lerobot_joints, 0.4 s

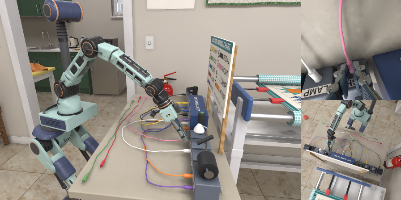R joints 11 42 9 82 9 28 -28, 741 -16 51, 50 13 -86, -26 96 -1, 11. Torso joints 233. Base. Camera 918 -838 548, -37 86 -35, 92 39 0
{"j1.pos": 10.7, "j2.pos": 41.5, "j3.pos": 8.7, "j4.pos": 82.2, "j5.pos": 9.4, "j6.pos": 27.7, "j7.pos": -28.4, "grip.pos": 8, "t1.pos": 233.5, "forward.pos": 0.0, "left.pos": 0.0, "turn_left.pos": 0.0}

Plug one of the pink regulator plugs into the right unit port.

{"j1.pos": 10.7, "j2.pos": 41.5, "j3.pos": 8.6, "j4.pos": 82.3, "j5.pos": 9.4, "j6.pos": 27.6, "j7.pos": -28.4, "grip.pos": 16, "t1.pos": 233.5, "forward.pos": -0.2, "left.pos": 0.0, "turn_left.pos": 0.0}
